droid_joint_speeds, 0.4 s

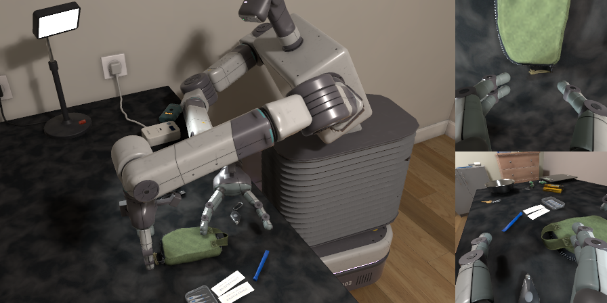R joints 102 -19 -78 66 -124 30 -78, 544 471 39, 23 91 -35, 97 -24 0, 126, tips 0 -75 146, 12 74 147, -12 74 147. L joints -15 137 20 64 -45 77 81, 748 466 37, 0 -1 -100, 8 100 -1, 77, tips 0 53 145, 12 -41 143, -12 -42 144. Torso joints 16. Camera 787 1169 765, -25 -78 -57, -95 31 0

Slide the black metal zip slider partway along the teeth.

[0.00, 0.00, 0.00, 0.00, 0.00, 0.00, 0.00, 0.07, 0.000, 0.000, 0.000, 0.000, 0.000, 0.000, 0.000, 0.000, 0.000, 0.00, 0.00, 0.00, 0.00, 0.00, 0.00, 0.00, 0.63, 0.000, -0.027, -0.023, 0.000, 0.035, -0.018, 0.000, 0.039, -0.022, 0.000]
